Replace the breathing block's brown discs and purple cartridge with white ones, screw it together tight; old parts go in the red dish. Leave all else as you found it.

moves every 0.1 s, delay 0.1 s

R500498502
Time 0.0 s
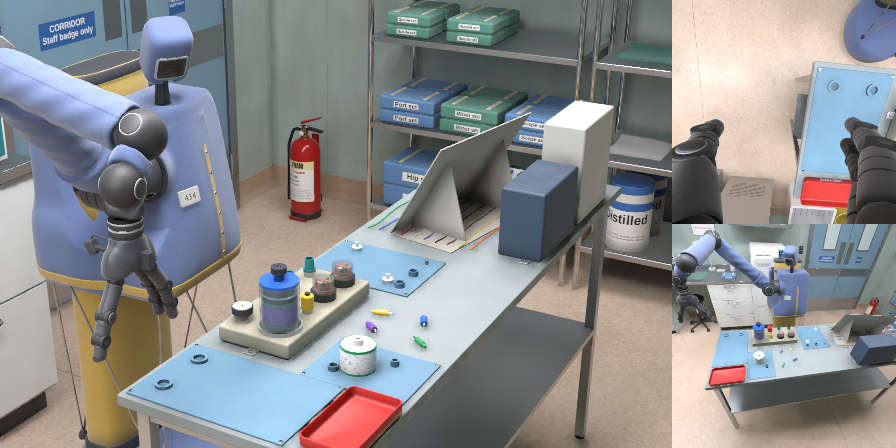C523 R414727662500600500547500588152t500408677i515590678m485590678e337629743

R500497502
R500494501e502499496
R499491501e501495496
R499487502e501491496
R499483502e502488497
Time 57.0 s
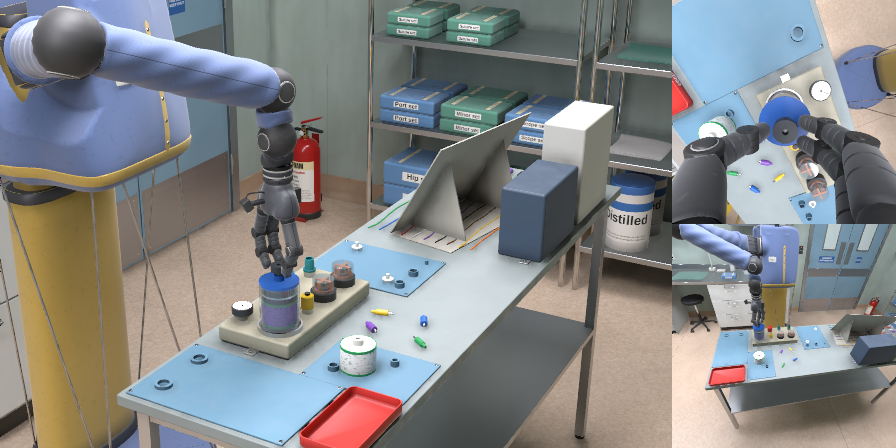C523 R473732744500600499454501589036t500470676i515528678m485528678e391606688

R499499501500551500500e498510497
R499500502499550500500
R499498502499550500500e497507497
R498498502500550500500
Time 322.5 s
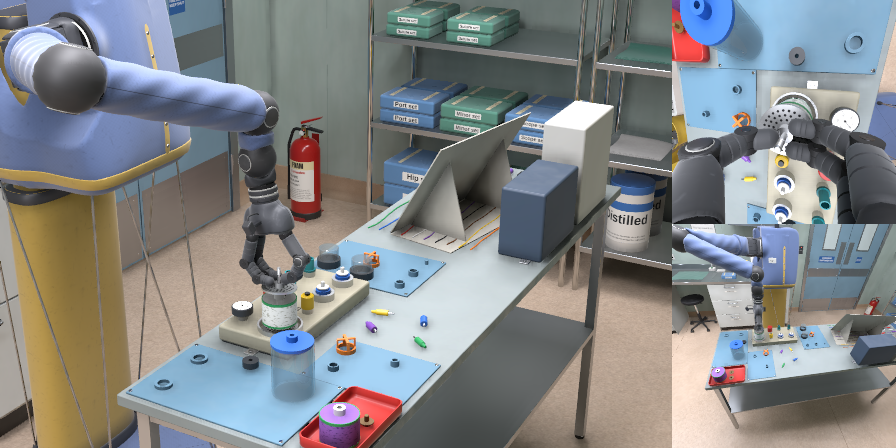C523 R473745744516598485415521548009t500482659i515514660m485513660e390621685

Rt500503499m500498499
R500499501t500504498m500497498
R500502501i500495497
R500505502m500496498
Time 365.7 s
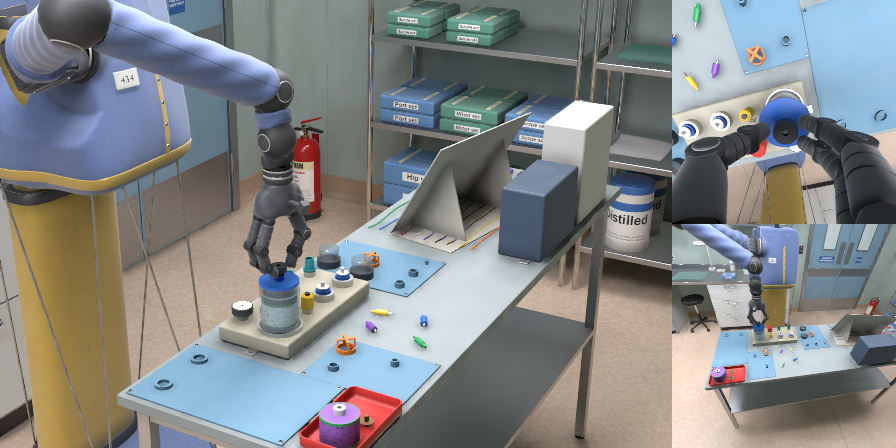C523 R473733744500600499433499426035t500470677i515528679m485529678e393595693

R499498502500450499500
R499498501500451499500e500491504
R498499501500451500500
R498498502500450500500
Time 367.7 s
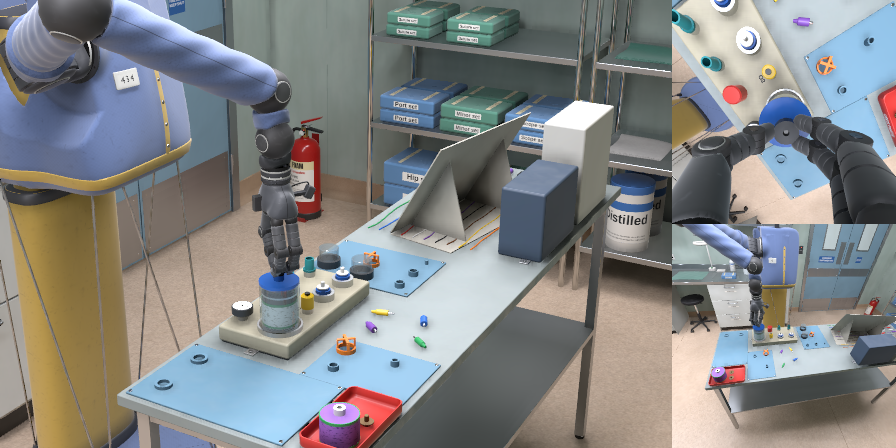C523 R472733744500600499542499409021t500478676i515521678m485521677e393593694

R501498501500548500500e497512494
R501498501500551500500
R501498501500552500500
R501498501500552500500e498511495
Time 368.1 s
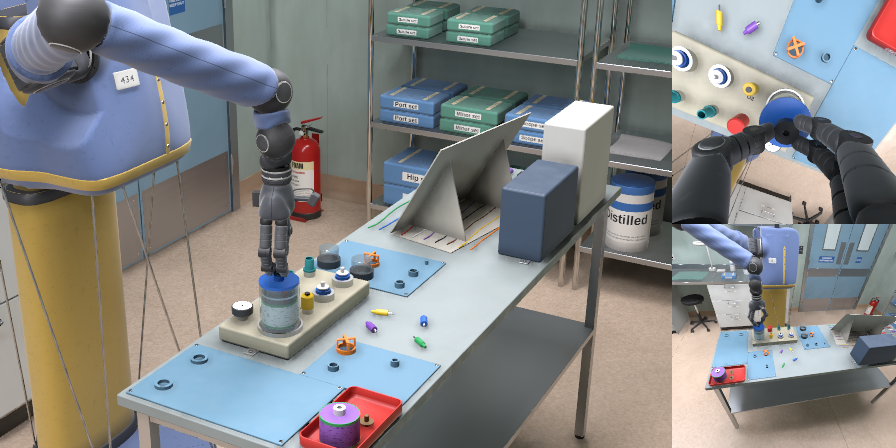C523 R473733744501600499476499403021t500478676i515521678m485521677e392596692

R501498501500552500500
R500498501500552500500
R500498501500551500500e496509495
R500498500500551500500
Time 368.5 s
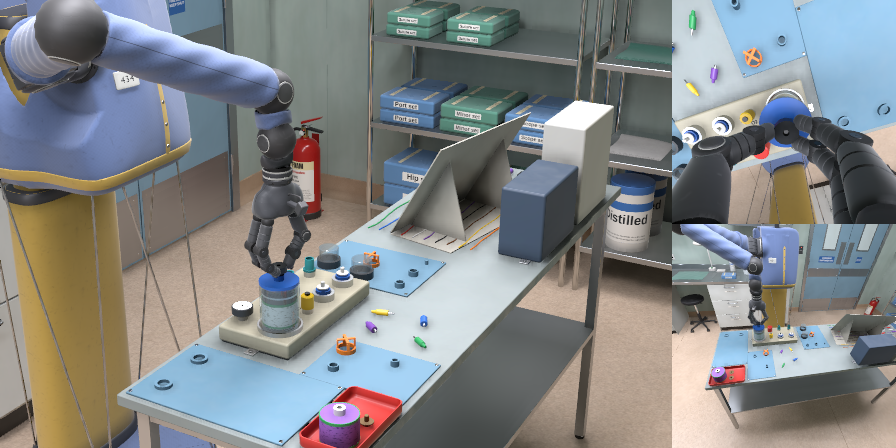C523 R473733744501600499416500445021t500478676i515521678m485521677e391601690

R500498501500551500500
R500498501500552500500e496510495
R500498500500552500500
R499498501500551500500
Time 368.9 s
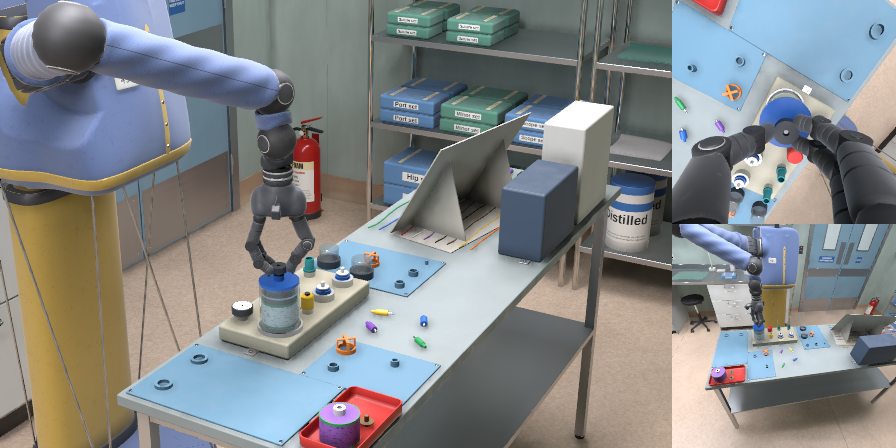C523 R473733744501600500401501516021t500478676i515521678m485521677e391604689

R499498501500549500500e497510496
R499498501500548500500e498501499
R499498501500549500500e499500500
R499498501500550500500
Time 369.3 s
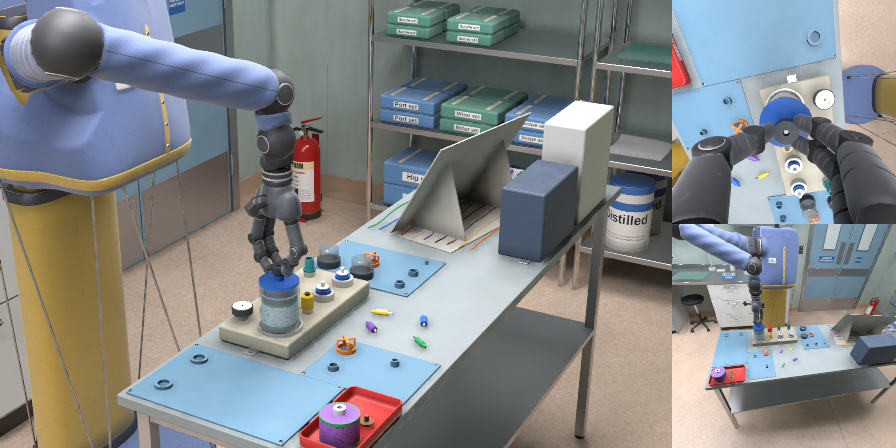C523 R473733743501600499435501576021t500478676i515521678m485521677e390606688

R499498501500551500500
R499498501500550500500e498509497
R499498502500549500500
R499498502499549500500
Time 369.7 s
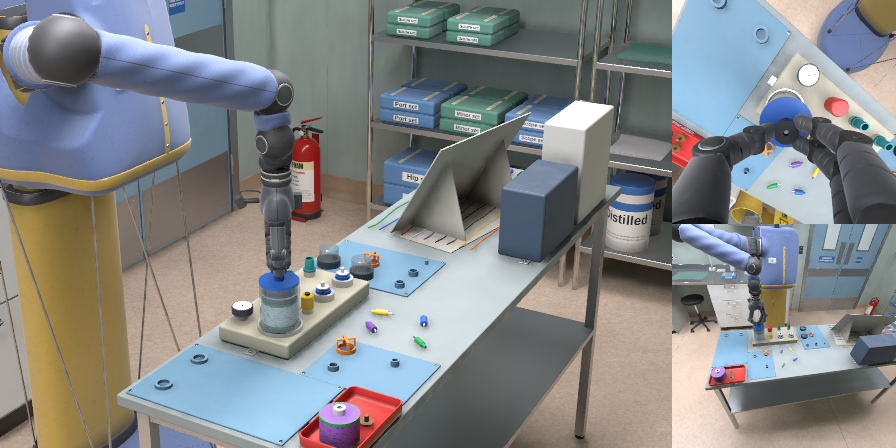C523 R473733743501600500502500600021t500478676i515521678m485521677e389609687

R499498502500550500500e497509497
R499498502500549500500
R499498502500549500500
R499498503500549500500e499508498
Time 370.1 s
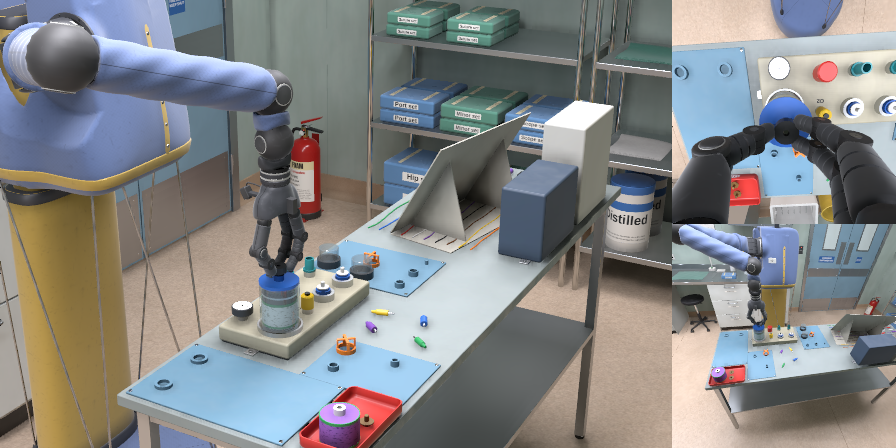C523 R472733743501600499566500575021t500478676i515521678m485521677e388612686

R499498503500550500500
R500498503500550500500
R500498503500549500500e498507498
R500498503500549500500
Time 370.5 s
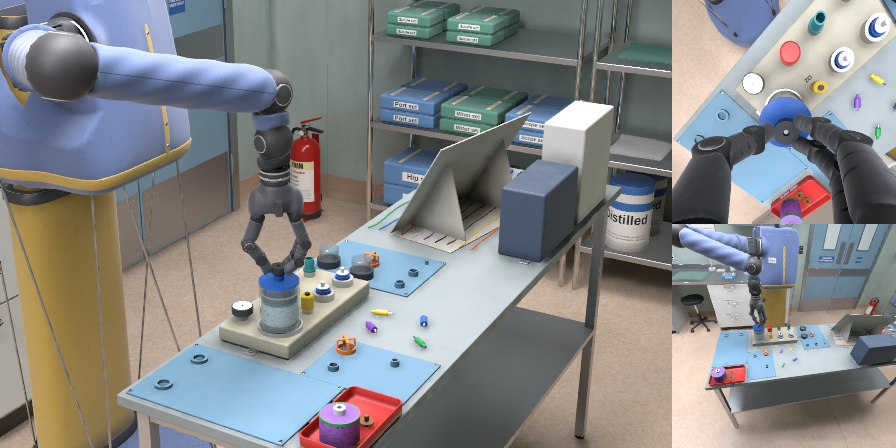C523 R472733744501600499599499513021t500478676i515521678m485521677e388615685

R500498503500549500500
R500498503500544500500e500507499
R500498502500526501500
hold
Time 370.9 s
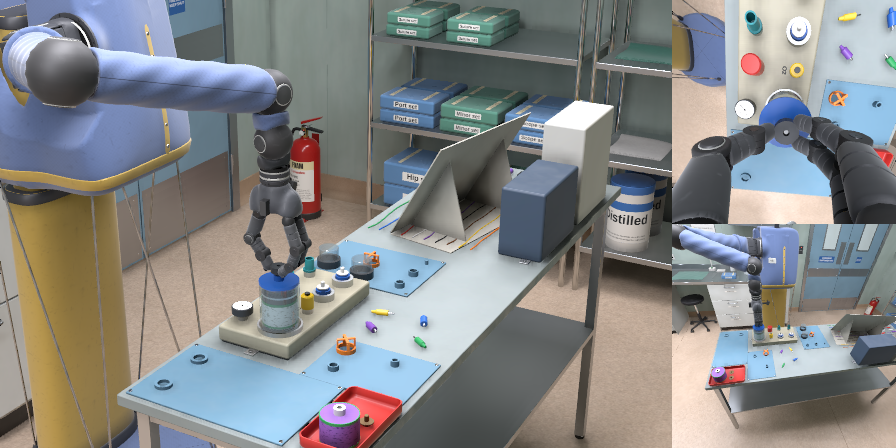C523 R472733744501600499587499451021t500478676i515521678m485521677e388618684

R500498502500501500500
hold
hold
R500498501500498500500t500518493i500485495m500487496e500497501
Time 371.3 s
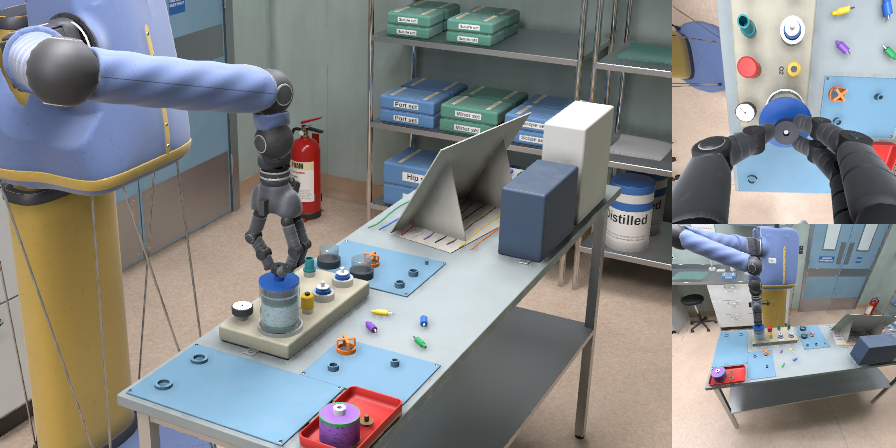C523 R472733744501600499586499448021t500478676i515521678m485521677e388618685

R500498501500497500500t500504499i500496499m500497499e500492502
R500498502500497500500t500499500i500501500m500501500e500490502
R500498502500497500500t500498500i500502500m500503500e500491502
R500498502500497500500t500497500i500503500m500503500e499493501
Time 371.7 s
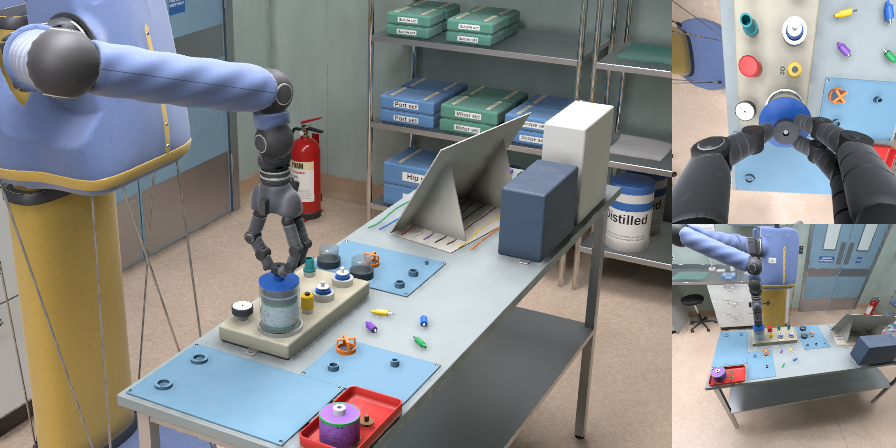C523 R472733744501600499587499451024t500476676i515523678m485523678e388614685

R499499502500494500500t500496500i500505500m500504500e499499500
R499499501500478500500t500496500m500505500
R499498500500461500500m500505501e498497500
R499498500500452500500m500502501
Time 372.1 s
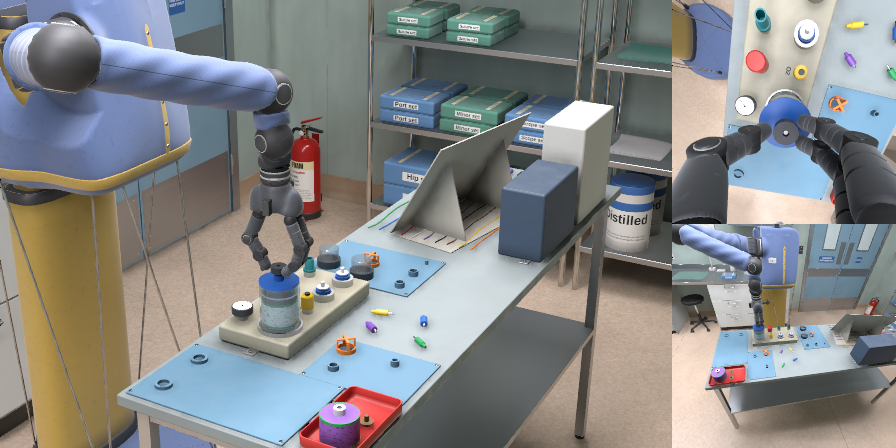C523 R472733744501600499596499472033t500472677i515527678m485527678e389612686

R500498501500451500500e501495502
R500499501499451500500m500499500
R500499500499451500500e501494502
R500499501500450500500
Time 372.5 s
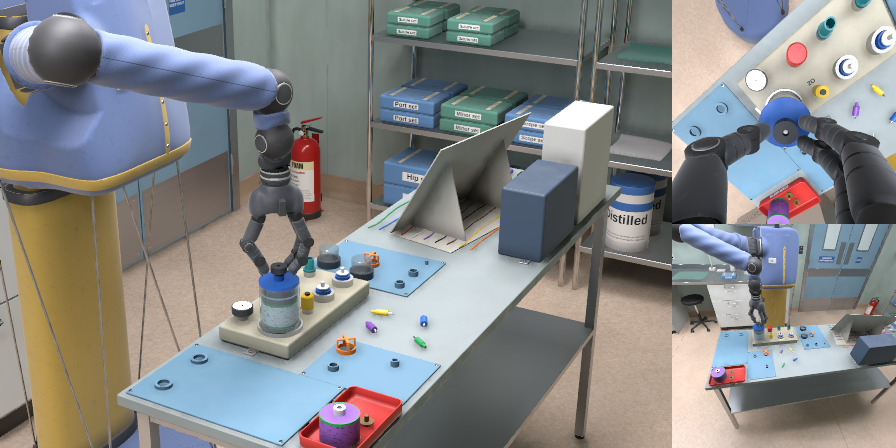C523 R472733744500600499591500541035t500471677i515528678m485529678e389609687

R500498501500451500500e500492502
R500498501500452500500
R501498501500452500500e499502499
R500499501500451500500
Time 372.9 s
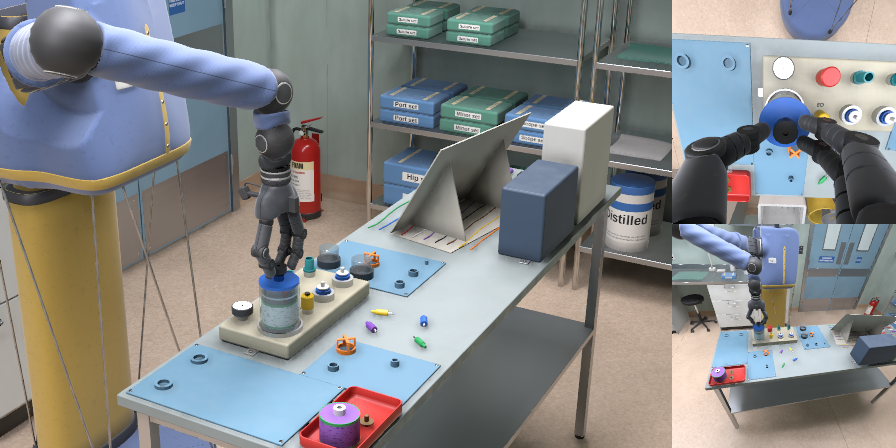C523 R472733743500600499543501590035t500471677i515528678m485528678e390606688

R500499501500451500500e499498500
R501498501500451500500
R501499502500451500500e502493503
R501498502500451500500
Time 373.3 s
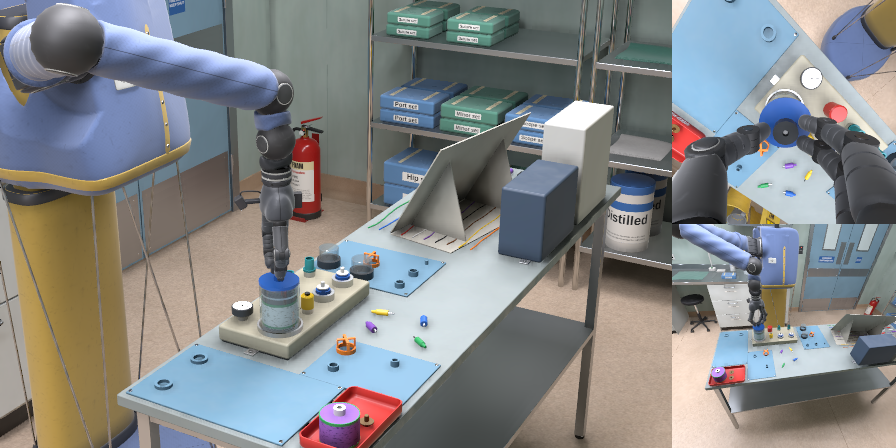C523 R473733743500600500474500597035t500471677i515528678m485528678e390605688

R501498502500451499500e501492503
R500499502500450499500
R500499502499450500500
R500498502499450500500e503493504
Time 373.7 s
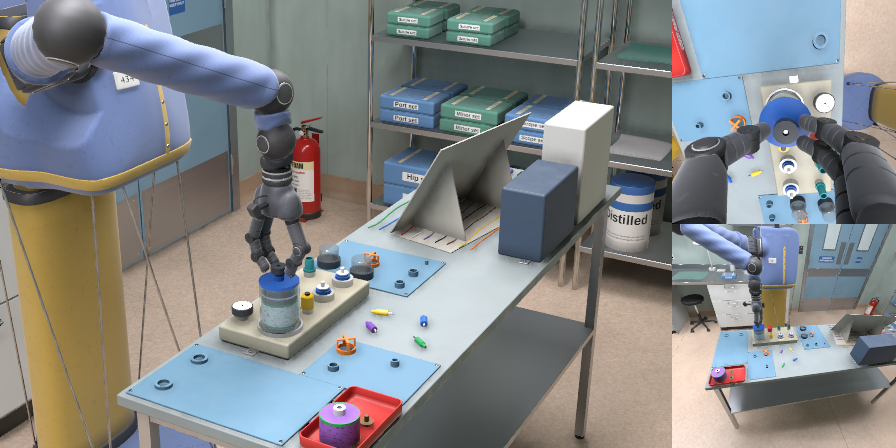C523 R473733743500600500417501556035t500471677i515528678m485528678e391601690

R500498503500450500500
R499498503500449500500e501492503
R499499502500448500500
R500498503500448500500e502490504
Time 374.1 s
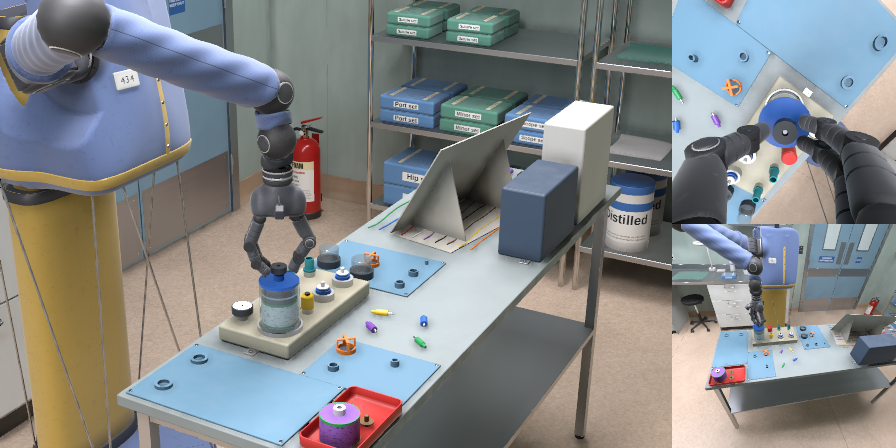C523 R473733744500600499401500487035t500471677i515528678m485528678e392598692

R499499503500448500500
R499498503500448500500e501491504
R499498502500449500500
R498498501500449500500e501491504
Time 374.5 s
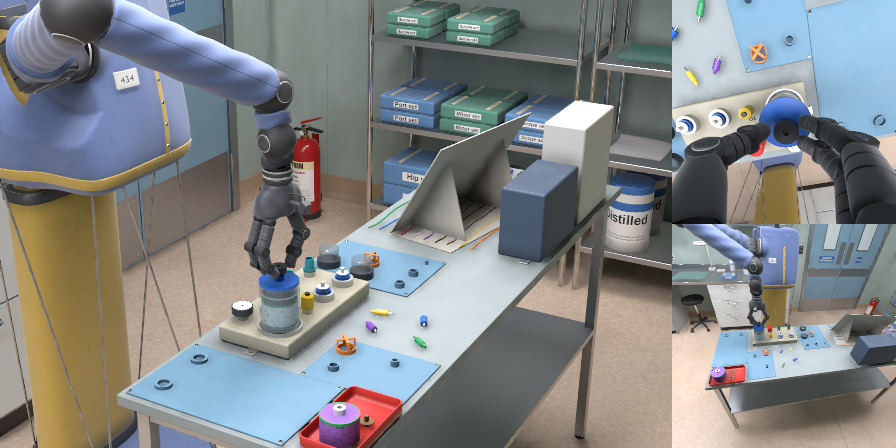C523 R473733744500600499436499423035t500471677i515528678m485528678e394593694

R498499502500448500500
R499499502500448500500e502490505
R499498502500448500500
R499498501500449500500e501490505
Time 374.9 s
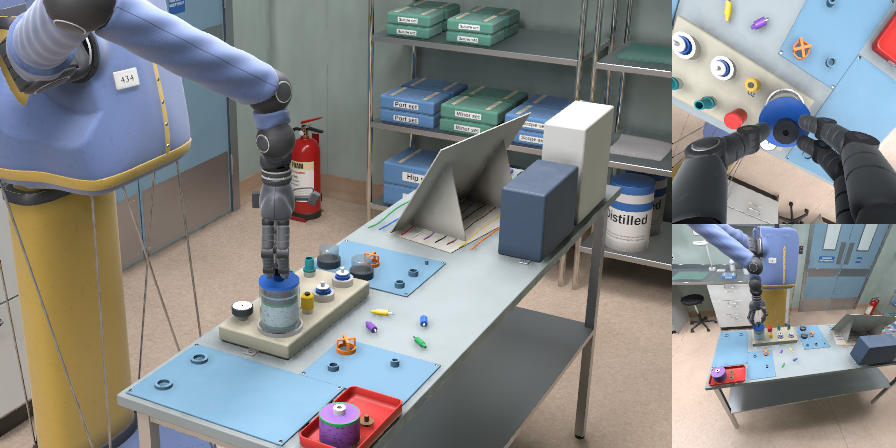C523 R473733744500600499505499400035t500471677i515528678m485528678e395589697

R498499501500456500500
R499499501500475500500
hold
hold
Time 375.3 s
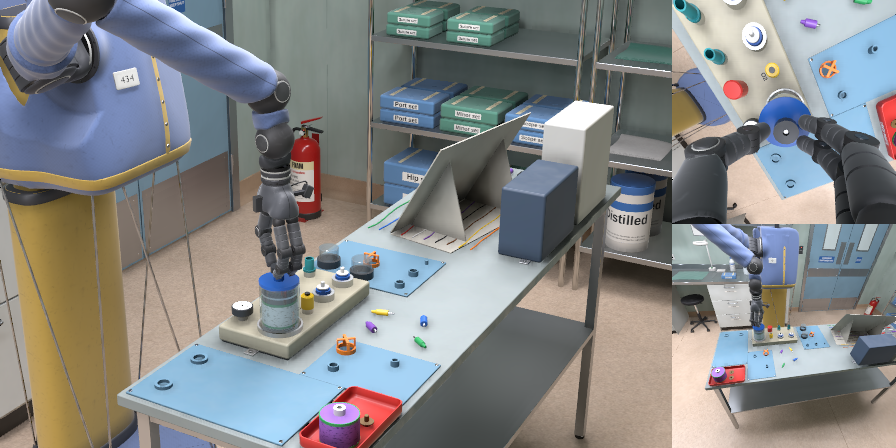C523 R472733744500600499553499415035t500471677i515528678m485528678e395585699

hold
R499498502500501500500t500505500i500494500m500494500
R499498502500503500500e496511493
R500498502500503500500t500505500e495516490
R500499501500503500500t500505500i500499500m500498500e495517490
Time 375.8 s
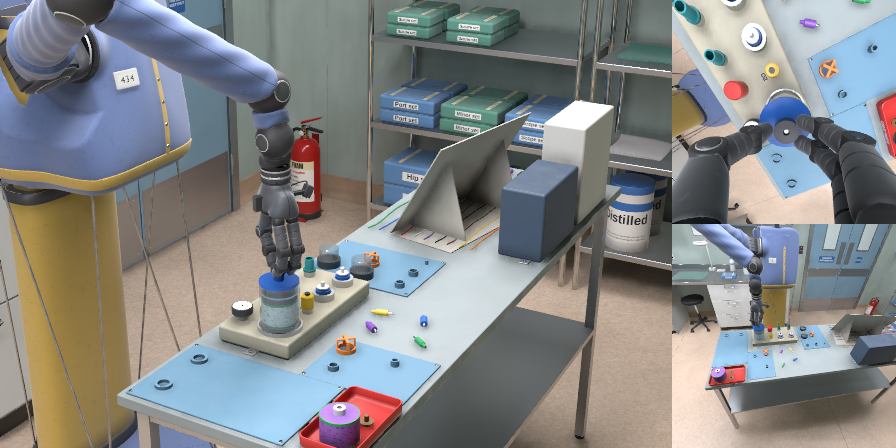C523 R472733744500600499550499414027t500475677i515524679m485524678e395586698

R500499501500503500500t500501500i500498499e496514492
R500499502500504500500t500511496i500491497m500491497e496514492
R500499502500503500500t500521491i500482494m500483494e496514492
R500499502500506500500t500524489i500480492m500480492e496515492
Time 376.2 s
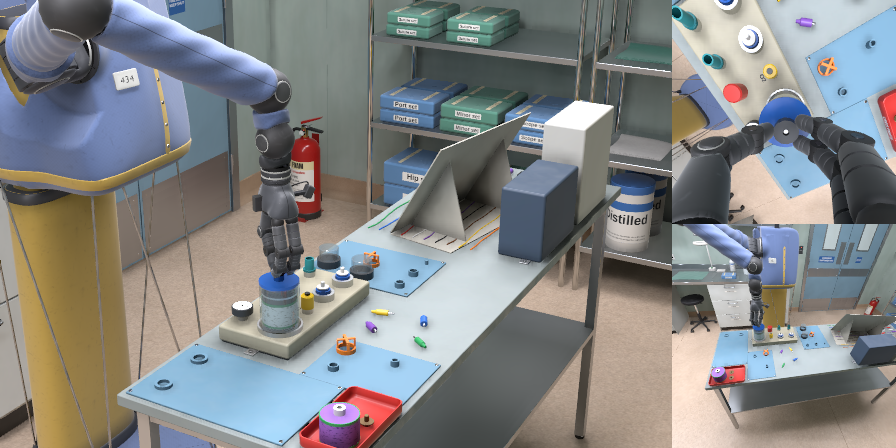C523 R472733744500600499546499411024t500477676i515523678m485522678e393592695

R500498502499522500500t500524490i500480493m500481493
R500498501499540500500t500526488i500478492m500479492
R500498502500550500500t500527488i500478492e497512494
R500498501500552500500
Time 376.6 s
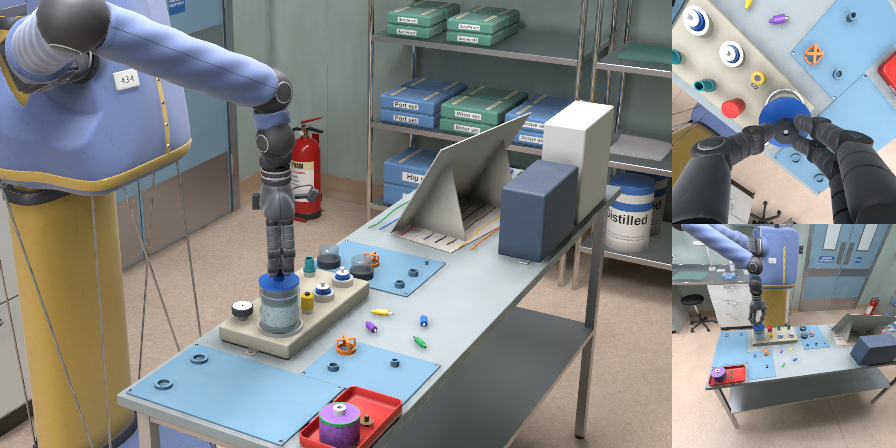C523 R472733744500600499509499400021t500477676i515521678m485521677e392597692

R500498501500552500500
R500498501500551500500e497511495
R500498501500551500500
R500498501500552500500e497508496
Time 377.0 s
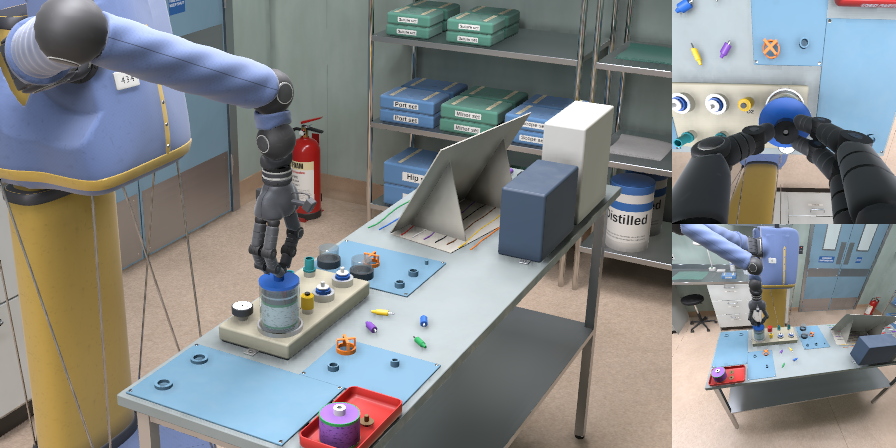C523 R473733744500600499440500420021t500478676i515521678m485521677e391601690

R500498500500552500500
R500498500500551500500
R499498501500551500500e498511496
R499498501500552500500
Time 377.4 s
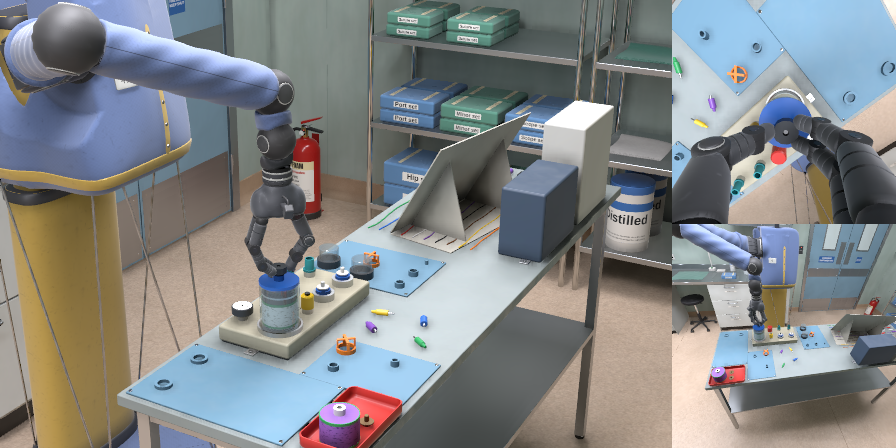C523 R473733744501600500402501482021t500478676i515521678m485521677e390605689

R499498501500552500500e498509497
R499498501500550500500e499501500
R499498501500548500500
R498498501500548500500e498505498
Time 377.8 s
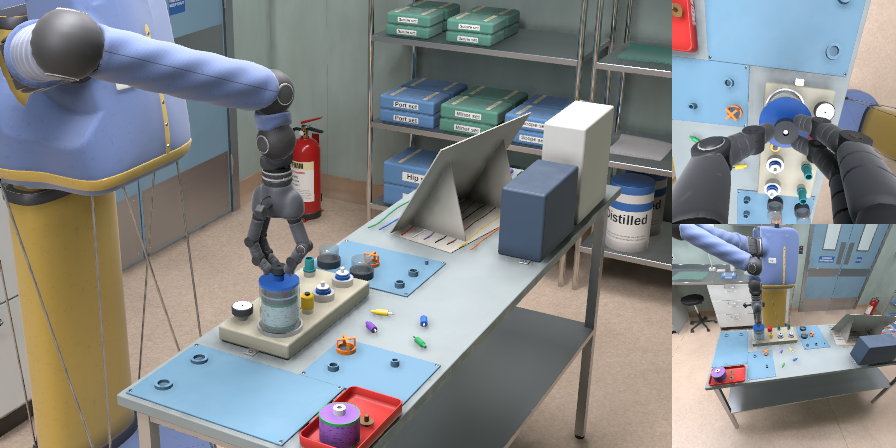C523 R473733744501600499415501552021t500478676i515521678m485521677e390607688

R498498501500549500500
R498498501500549500500
R498498502500549500500e497508497
R498498502500549500500
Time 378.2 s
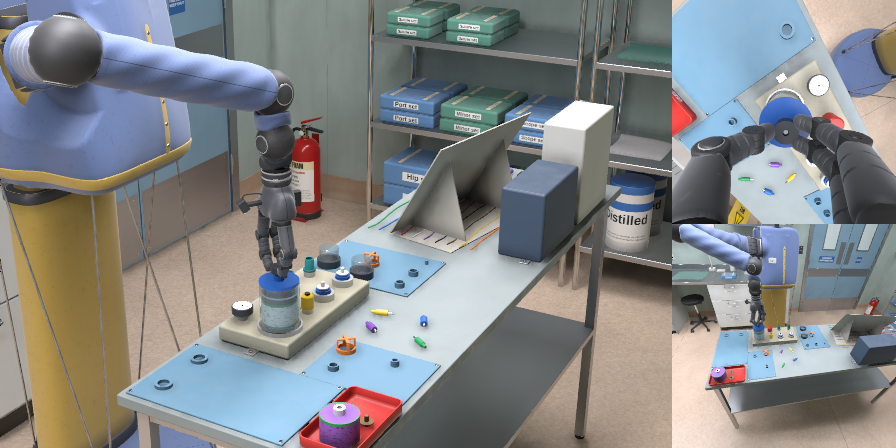C523 R473733743501600499468501595021t500478676i515521678m485521678e389609687

R499498502500549500500
R499498502500549500500e498510497
R499498502500549500500
R499498503500549500500e499508498
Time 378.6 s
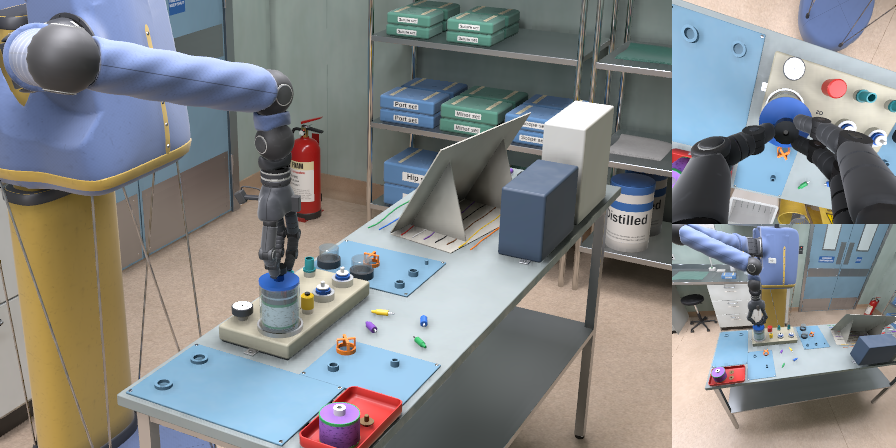C523 R472733743501600499537501593021t500478676i515521678m485521678e388612686

R499498503500550500500
R499498503500550500500e499508498
R499498503500549500500
R500498503500549500500e499508498
